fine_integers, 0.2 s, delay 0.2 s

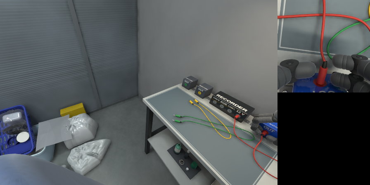R 745 -147 30, 1 24 -97, 13 96 24, 22, tips 0 -23 158, 15 21 160, -15 21 161. Base. Camera 119 55 523, 58 55 -61, 69 -73 -1
74465,-14663,2987,-1987,-31116,-3816,2164,0,-2298,15834,1517,2115,15991,-1517,2117,16067,0,0,0

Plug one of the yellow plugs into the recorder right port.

73959,-13261,7407,-1852,-31183,-3750,2093,0,-2313,15797,1517,2083,15976,-1517,2126,15962,6,0,0
